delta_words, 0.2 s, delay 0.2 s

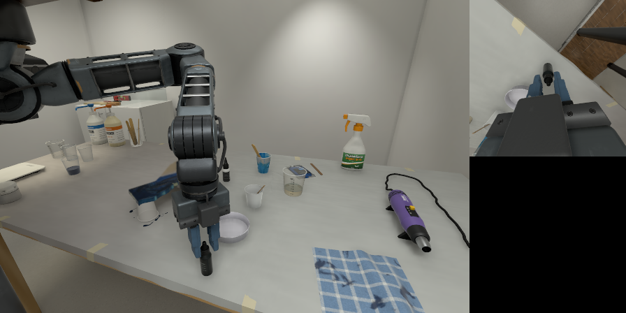R -69 325 344, -1 100 -1, -88 -1 -47, 26. Camera 397, -1 37 93, 100 3 0

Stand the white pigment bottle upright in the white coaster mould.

R right 2 up 52 away 34 ccw 13 open 36
